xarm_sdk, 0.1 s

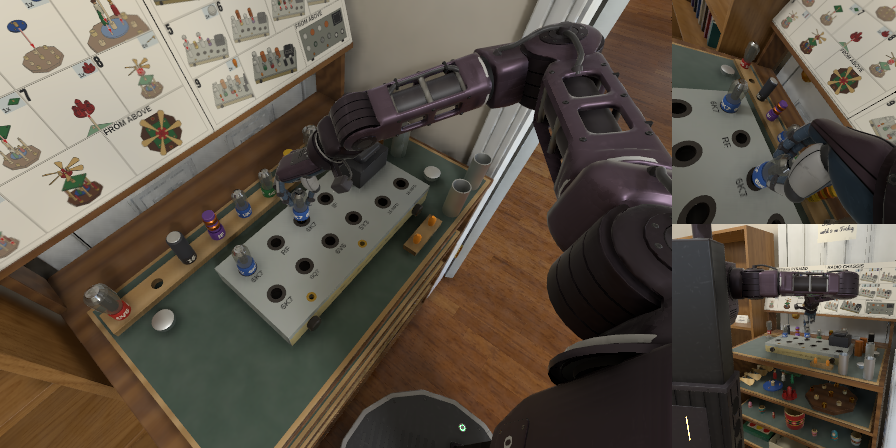R 437 -363 124, 0 0 -100, 99 12 0, 20, tips 13 22 104, 21 53 105, 6 55 105, -9 36 47, -18 35 43. Base. Camera 255 -15 614, 17 -54 -83, -96 -29 -1
arm.set_servo_cartesian([436.7, -363.5, 124.4, -179.9, -0.2, 96.8])
arm.set_gripper_position(208)
arm.move_thumb(13.3, 21.7, 104.0)
arm.move_index(20.5, 53.0, 105.2)
arm.move_middle(6.1, 55.1, 104.8)
arm.move_ring(-8.8, 35.9, 47.3)
arm.move_little(-18.1, 34.8, 42.8)
base.move(0.0, 0.0, 0.0)

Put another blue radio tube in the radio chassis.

arm.set_servo_cartesian([437.3, -363.2, 121.1, -179.9, -0.2, 96.8])
arm.set_gripper_position(49)
arm.move_thumb(16.9, 52.4, 90.1)
arm.move_index(17.6, 36.8, 98.7)
arm.move_middle(4.8, 40.6, 98.3)
arm.move_ring(-9.0, 36.2, 47.2)
arm.move_little(-17.7, 34.3, 43.4)
base.move(-0.1, 0.0, 0.0)
